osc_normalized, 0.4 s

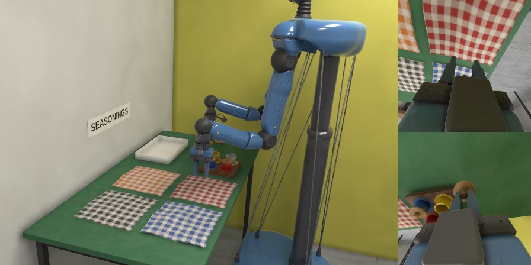R 475 -75 915, 1 0 -100, 1 -100 0, 16. L 376 417 922, 1 0 -100, -100 0 -1, 40. Base. Camera -34 1864 1614, 27 -91 -31, -95 -29 4

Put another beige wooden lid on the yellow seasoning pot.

[-0.277, 0.363, 0.045, 0.000, 0.000, 0.000, 0.79, 0.000, 0.000, 0.000, 0.000, 0.000, 0.000, 0.15, 0.000, 0.000, 0.000]
